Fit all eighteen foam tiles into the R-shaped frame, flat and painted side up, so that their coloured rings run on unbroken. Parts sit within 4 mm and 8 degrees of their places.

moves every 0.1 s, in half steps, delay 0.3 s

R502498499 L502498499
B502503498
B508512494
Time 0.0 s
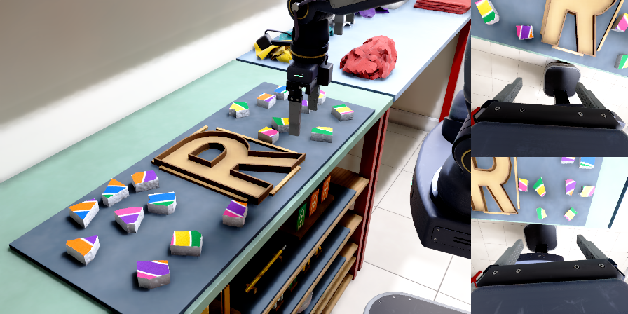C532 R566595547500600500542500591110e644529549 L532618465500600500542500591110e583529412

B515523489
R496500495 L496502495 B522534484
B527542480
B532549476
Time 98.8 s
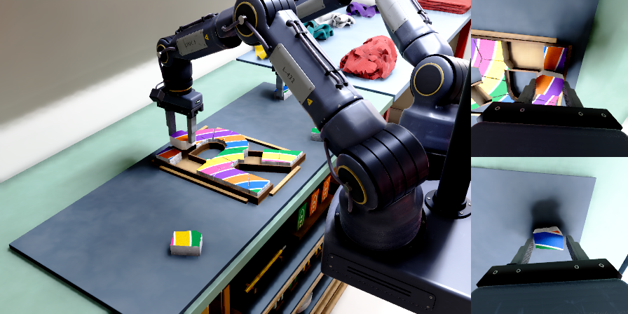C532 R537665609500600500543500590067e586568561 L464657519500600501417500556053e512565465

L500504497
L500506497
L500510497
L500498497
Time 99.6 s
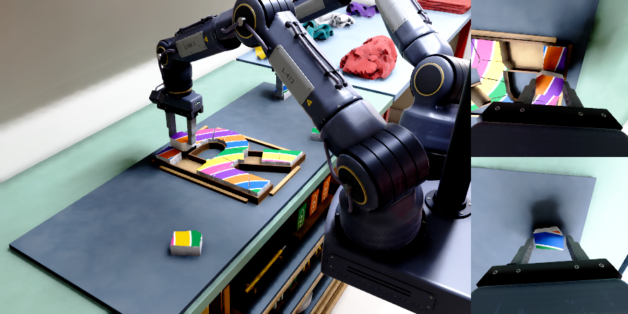C532 R537666609500600500543500590067e586568561 L464658519500600501417500556053e512566466

hold
hold
L500494497
R500498497 L500490497497500503500
L499490496490500506500
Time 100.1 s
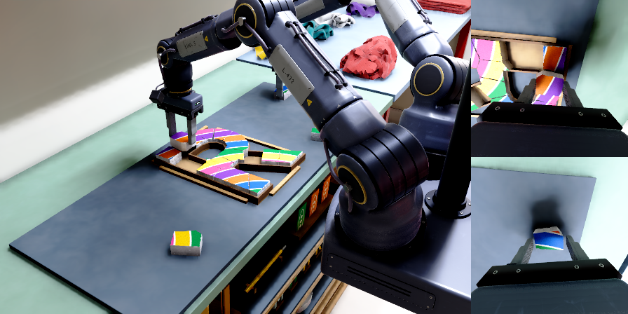C532 R537665609500600500543500590067e586568561 L464658519500600501417500556053e512566466

R500498497 L500496494485500510500
L499498496483500511500
L502498499486500512500
L500502497491500508500
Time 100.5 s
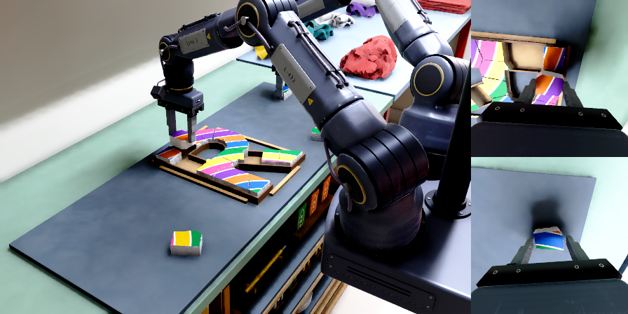C532 R537665609500600500543500590067e586568561 L464657519497600496417500556053e513566467

L502506499
L502506499
L503502500
L503502500507500496500
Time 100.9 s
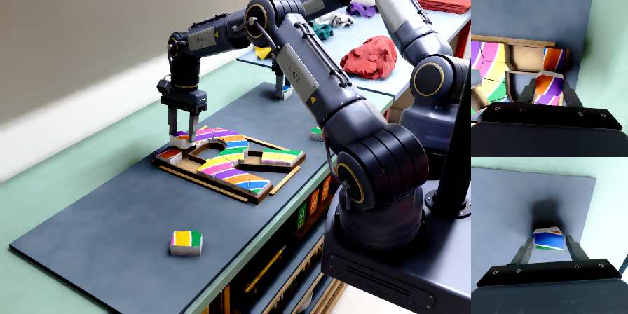C532 R537666609500600500543500590067e586568561 L464658519490599487417500556053e517569471

L500502497515500490500
L498502494518500487500
L499502493517500489500
L500504494511500491500
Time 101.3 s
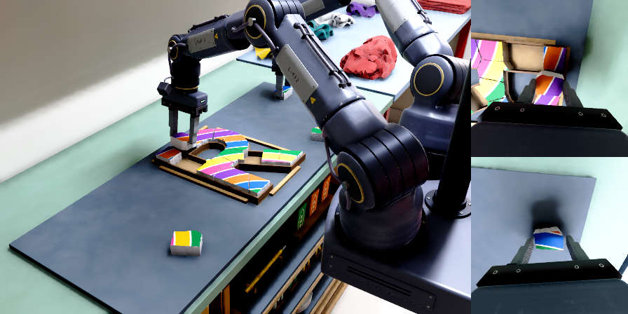C532 R537666609500600500543500590067e586568561 L464659519492599490417499556053e517569471

L500506497
L502506499
L502506499
L500508497
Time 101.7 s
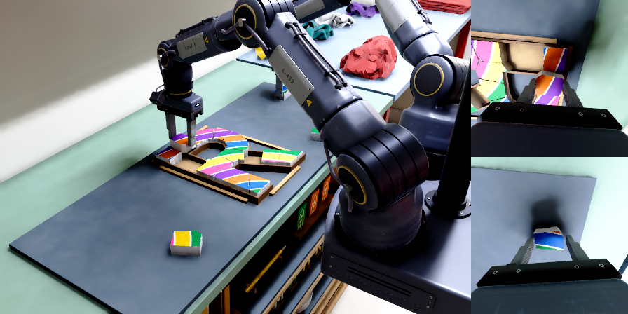C532 R537665609500600500543500590067e586568561 L464660519500600500417500556053e512566466

R500498497501500502484 L500510497
L500510497
R500496497500500500500 L502510496
L500508497
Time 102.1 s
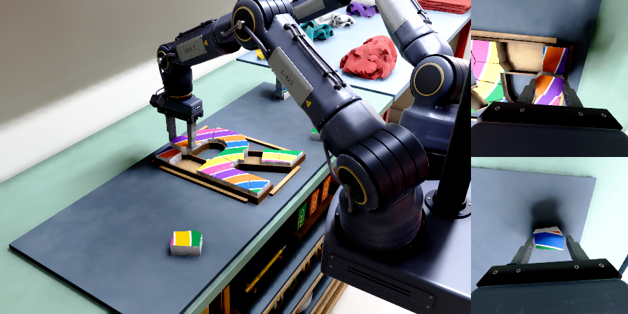C532 R537666609500600500543500590067e586568561 L464662519500600500417500556053e511568467

R500498497 L500508497
hold
L500500497500500500510
R500498497500500500496 L500498497500500500509
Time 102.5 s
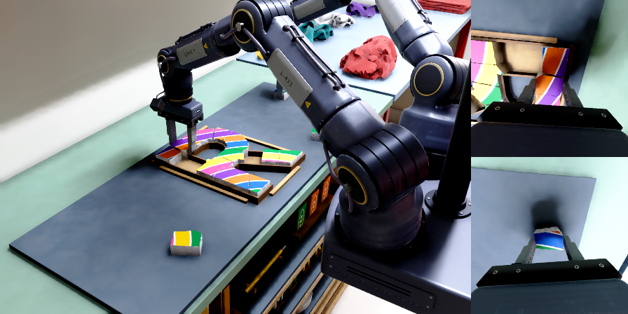C532 R537665609500600500543500590056e586568561 L464664519500600500417500556053e511569467

hold
hold
hold
hold
hold
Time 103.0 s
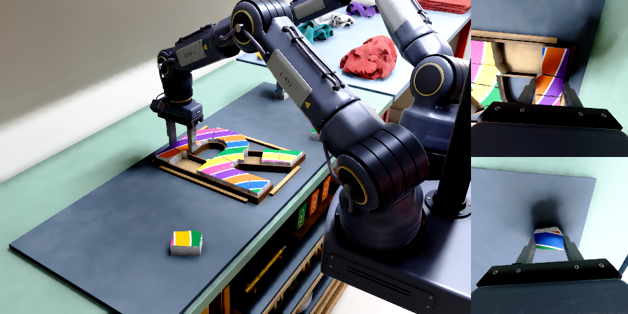C532 R537665609500600500543500590055e586568561 L464665519500600499417500556057e511569467

hold
R500476497 L500476497
R500454497 L500456497501500502506
R498440491 L502454493501504502500
R490444479 L504470483500512500500
R472456455500502500500 L505484462500530500500
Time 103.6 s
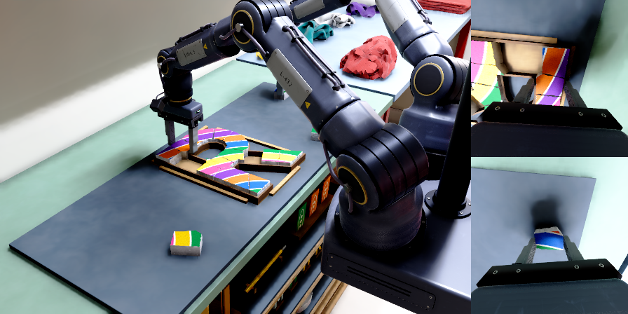C532 R537664609500600500543500590055e586567560 L464663519500600499417501556062e511568467

R456472430500504500500 L505494441500548500500
R443486412500504500500 L508498425500560500500
R437494404500504500500 L511498417500566500500
R433498397500504500500 L512498412499572498500
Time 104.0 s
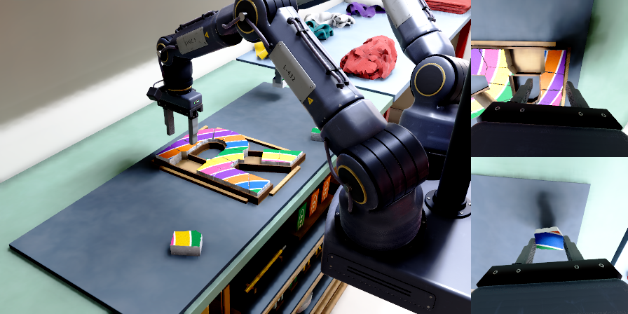C532 R534653605500600500543500590055e587560556 L464656515499600500424500565068e512562463

R433498397500504500500 L510500413499572498500
R436500400498504501500 L510500416500570500500
R435500398498504501500 L510498413500572500500
R435498398500504500500 L510498416500572500500
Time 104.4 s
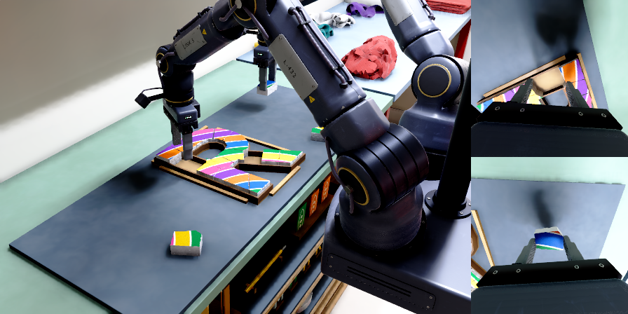C532 R521651584500600500546500589055e581555549 L466656498500600500465500593068e510552450

R433498397500504500500 L511498414499572498500
R433498397500504500500 L510498413499572498500
R436498400498504501500e451512463 L511498414500570500500
R435498398498504501500e449516462 L511500414500572500500
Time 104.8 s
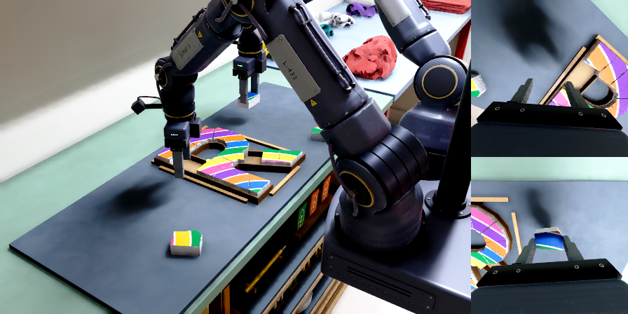C532 R506651563500600500549500587055e571554541 L468656480499600501517500598068e507545435

R433498397500504500500e446518454 L510500413498572501500
R435500398500504500500e445522450 L510498416498572501500
R437500401500504500500e446526449 L513498416499572498500
R436504400500504503500 L511504414499572498500
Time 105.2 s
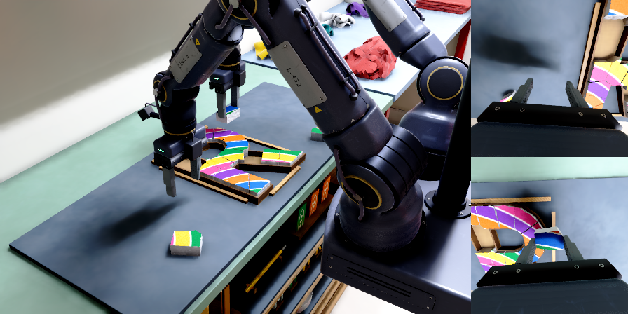C532 R492651541500600500552500586055e560555532 L470656461500600501566500575068e506541419

R437508404500504503500 L511512420500568500500
R446516415 L511518430500560500500
R459520433500502500500 L507520444500548500500
R476518463 L506518466498530501500
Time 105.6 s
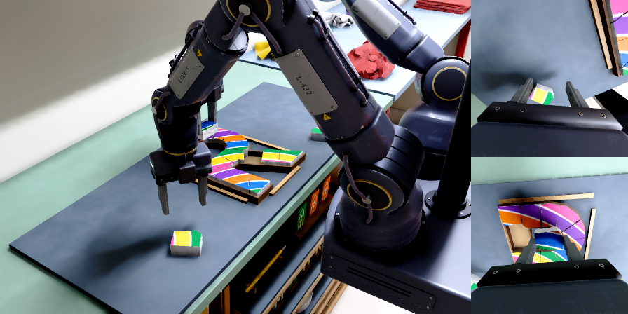C532 R477652519500600500554500584055e548560521 L472656443500600500595500531068e508539405

R490514482 L504514483498514501500
R498506494 L505506496500504500500
hold
R503498500 L503498500
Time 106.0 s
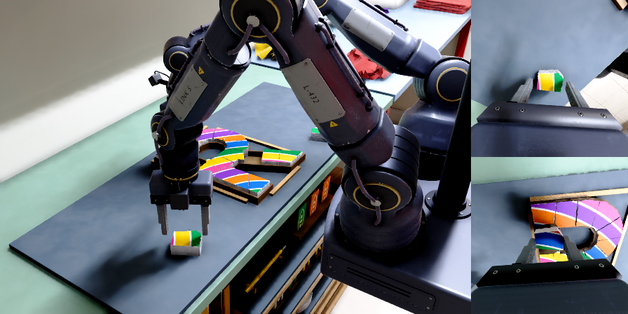C532 R467656504501600500556499583055e540568511 L473661430500600500600500495068e508539398

hold
hold
hold
R503498503 L503498503
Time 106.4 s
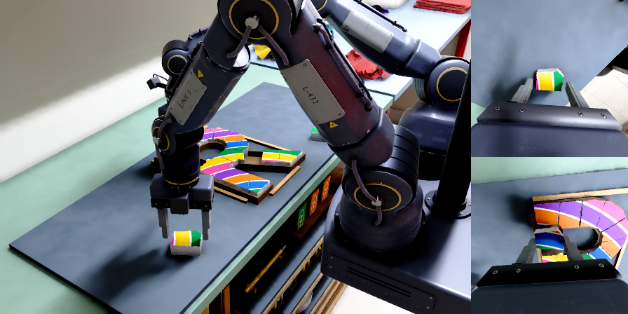C532 R467657503500600500556500583055e539569511 L473662430500600500600500493068e507540398

R504500505
L503498503
R504498502
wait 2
R503500500 L503500500
